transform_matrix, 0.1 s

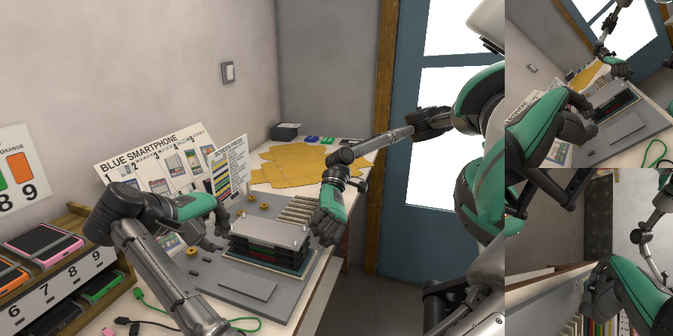R 390 -26 38, 48 44 -76, -65 76 2, 10, tips 18 29 107, 18 64 108, 6 44 74, -9 41 66, -21 39 59. L 505 201 166, 0 -35 -94, 1 94 -35, 17, tips 15 -31 125, 23 -63 125, 6 -63 125, -10 -41 66, -21 -39 59. Base. Camera 198 558 494, 47 -79 -38, -87 -48 -9
right matrix: -0.583 -0.655 0.481 0.390 -0.487 0.756 0.438 -0.026 -0.650 0.021 -0.760 0.038; gripper: 0.010; thumb: 0.018 0.029 0.107; index: 0.018 0.064 0.108; middle: 0.006 0.044 0.074; ring: -0.009 0.041 0.066; little: -0.021 0.039 0.059
left matrix: -1.000 0.012 0.004 0.505 0.010 0.938 -0.348 0.201 -0.008 -0.348 -0.938 0.166; gripper: 0.017; thumb: 0.015 -0.031 0.125; index: 0.023 -0.063 0.125; middle: 0.006 -0.063 0.125; ring: -0.010 -0.041 0.066; little: -0.021 -0.039 0.059
base: 0.000 0.000 0.000

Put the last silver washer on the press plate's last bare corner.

right matrix: -0.584 -0.654 0.480 0.390 -0.487 0.756 0.437 -0.026 -0.649 0.021 -0.760 0.026; ring: -0.010 0.040 0.065
left matrix: -1.000 0.012 0.004 0.505 0.010 0.937 -0.348 0.201 -0.008 -0.348 -0.938 0.166; middle: 0.006 -0.062 0.125; ring: -0.010 -0.040 0.065; little: -0.022 -0.040 0.059
base: 0.000 0.000 0.001
